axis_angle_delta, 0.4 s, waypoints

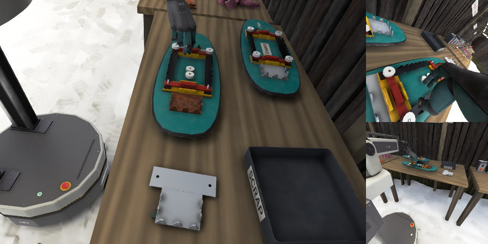R 677 42 944, 1 1 -100, 48 -88 0, 34, tips 15 23 122, 24 72 123, 6 72 123, -9 32 79, -18 32 71. Base. Camera 684 -661 1338, 3 68 -73, 99 7 10

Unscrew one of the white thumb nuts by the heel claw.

position: -1.8 3.5 0.0; rotation: 0.00 0.02 -1.00 38.1; thumb: 0.0 0.0 0.0; index: 0.0 -0.1 0.0; ring: 0.0 0.0 0.0; little: 0.0 0.0 0.1
base: 0.0 0.0 0.0
